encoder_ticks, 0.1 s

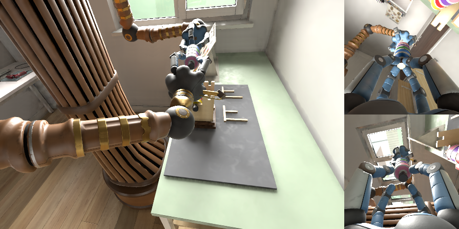R joints 96 54 -128 108 145 -57 122, 432 -127 330, 6 100 3, -81 6 -58, 60, tips 0 -40 179, 40 0 178, 0 40 178, -40 0 179. L joints -59 -21 53 111 104 -83 -96, 439 34 338, -4 -100 -3, 23 2 -97, 16, tips 0 17 178, 18 0 179, 0 -18 179, -17 0 179. Torso joints 542. Base. Camera 470 -690 602, -17 73 -66, 99 13 -11
3146,2660,588,3273,3703,1395,3440,60,0,-40,179,40,0,178,0,40,178,-40,0,179,1380,1811,2652,3306,3235,1105,960,16,0,17,178,18,0,179,0,-18,179,-17,0,179,542,0,0,2048

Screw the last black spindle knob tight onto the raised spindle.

3182,2621,608,3273,3638,1363,3249,60,0,-40,179,40,0,178,0,41,179,-40,0,179,1370,1807,2659,3305,3240,1111,1136,1,-1,1,169,-5,1,166,0,3,167,7,1,163,542,0,0,2048
